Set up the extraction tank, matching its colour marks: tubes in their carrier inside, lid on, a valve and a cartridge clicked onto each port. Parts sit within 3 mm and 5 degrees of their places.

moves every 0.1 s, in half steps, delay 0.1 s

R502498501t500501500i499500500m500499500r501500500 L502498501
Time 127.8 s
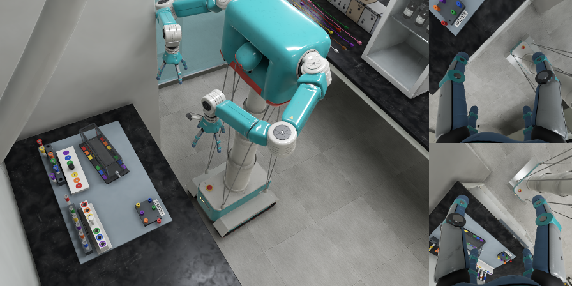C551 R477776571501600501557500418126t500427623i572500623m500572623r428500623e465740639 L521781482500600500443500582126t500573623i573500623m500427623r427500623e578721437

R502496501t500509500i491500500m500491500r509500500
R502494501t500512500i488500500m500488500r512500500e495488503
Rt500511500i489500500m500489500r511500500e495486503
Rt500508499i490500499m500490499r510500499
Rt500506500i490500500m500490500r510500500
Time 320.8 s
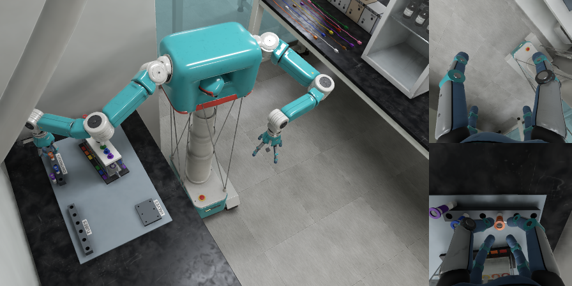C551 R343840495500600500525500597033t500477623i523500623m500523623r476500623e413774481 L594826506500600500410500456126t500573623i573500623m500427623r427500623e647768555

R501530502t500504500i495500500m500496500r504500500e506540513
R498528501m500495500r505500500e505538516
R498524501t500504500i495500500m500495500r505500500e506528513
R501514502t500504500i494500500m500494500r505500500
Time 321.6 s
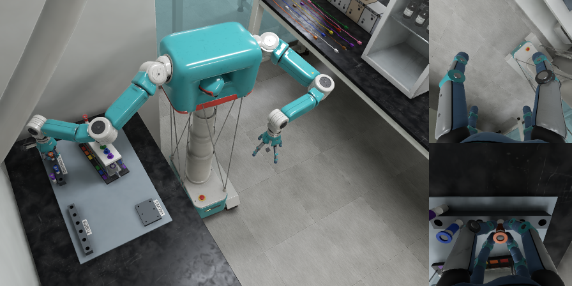C551 R343848495500600500525500597016t500484623i514500624m500514624r485500623e414783484 L594826506500600500410500456126t500573623i573500623m500427623r427500623e647768555

Rt500505500i494500500m500494500r506500500
R500494500i498500499r501500499
R500478500t500508495i488500493m500488493r512500493e503502498
R501458502t500516490i476500483m500477483r523500484e507502496
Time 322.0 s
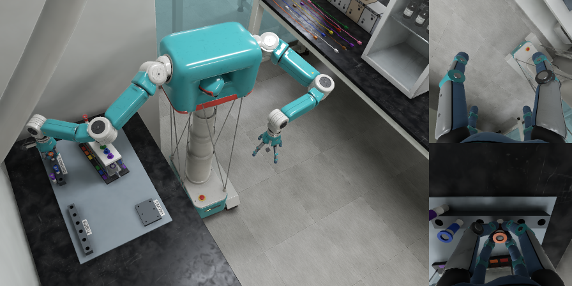C551 R343846495500600500525500597010t500487624i511500624m500511625r487500624e415783484 L593826506500600500410500456126t500573623i573500623m500427623r427500623e647768555

R509436506500498500500t500522484i468500474m500468473r532500475e511492488
R520422508500496500500t500522485
R539420515500494500500
R556422523500494500500e538468460
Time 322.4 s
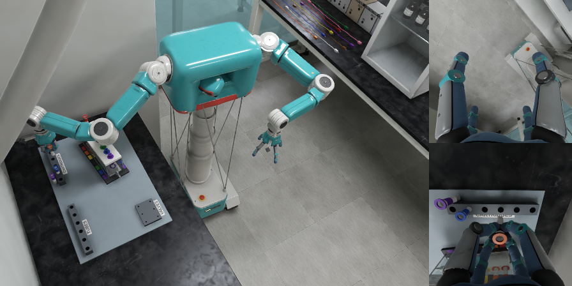C551 R348831497500600500522500598007t500489623i510500623m500509623r489500622e419780479 L593826506500600500410500456126t500573623i573500623m500427623r427500623e647767555

R568424530499494498500
R571426532499492498500e539466465
R571428532500492500500e541454464
R571428532500494500500e538432463
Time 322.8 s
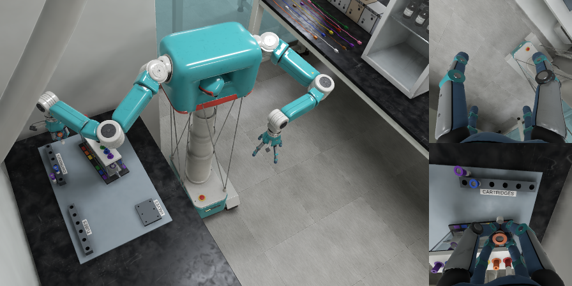C551 R361818502500600500517500598007t500489623i510500623m500509623r489500622e425774473 L593826506500600500410500456126t500573623i573500623m500427623r427500623e647768555

R574432535500494500500e534424468
R575440541501494497500e533428474
R575458549501492497500e527450482
R573480552502492499500e522478490
